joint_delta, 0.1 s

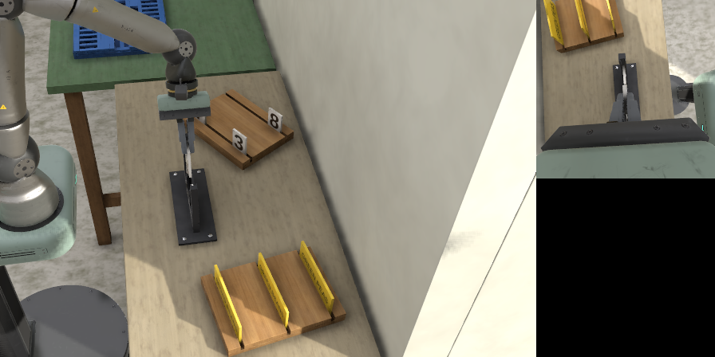R joints -34 5 -26 120 -26 62 -68, 421 -33 189, 0 -43 -90, -100 0 0, 5. Torso joints 456. Camera 348 -1098 1170, 17 68 -71, 98 -20 4

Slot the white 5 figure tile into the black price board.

R504516501513500472507495
